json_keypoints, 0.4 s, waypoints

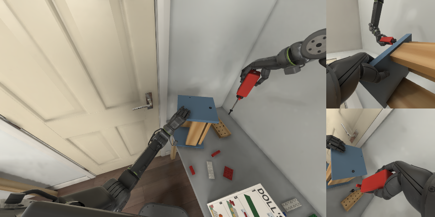R 580 -294 1274, 10 -9 -99, 77 64 2, 37, tips 9 19 104, 27 65 108, 9 72 108, -12 59 104, -23 56 92. L 564 -63 1065, 91 -42 -6, 15 43 -89, 8, tips 26 -35 103, 19 -60 108, 2 -51 107, -10 -46 102, -24 -70 92. Base. Camera 136 9 1549, 67 8 -73, 12 -99 0
{"right": {"points": [567.8, -283.1, 1392.6, 558.5, -311.9, 1273.0, 602.1, -275.3, 1274.4], "thumb": [8.6, 19.0, 103.8], "index": [27.3, 64.6, 107.9], "middle": [8.6, 72.4, 108.4], "ring": [-11.8, 58.7, 104.2], "little": [-22.8, 55.7, 92.1]}, "left": {"points": [454.9, -12.1, 1071.9, 565.5, -56.6, 1052.7, 561.5, -68.7, 1077.6], "thumb": [25.7, -34.9, 103.4], "index": [18.6, -59.6, 107.9], "middle": [2.0, -51.3, 107.5], "ring": [-10.2, -45.9, 102.3], "little": [-23.6, -69.8, 92.0]}, "base": [0.0, 0.0, 0.000]}

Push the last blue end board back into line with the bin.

{"right": {"points": [566.3, -283.8, 1394.1, 563.0, -307.6, 1274.7, 595.1, -280.7, 1275.8], "thumb": [13.6, 50.6, 91.8], "index": [24.6, 54.2, 107.0], "middle": [5.7, 49.5, 102.5], "ring": [-11.5, 56.3, 103.6], "little": [-22.7, 55.6, 92.1]}, "left": {"points": [454.7, -13.9, 1074.0, 564.7, -60.1, 1057.4, 561.9, -68.8, 1075.2], "thumb": [20.9, -64.0, 86.6], "index": [18.2, -50.9, 106.2], "middle": [3.7, -43.3, 104.3], "ring": [-9.8, -44.1, 101.2], "little": [-23.2, -70.2, 91.9]}}
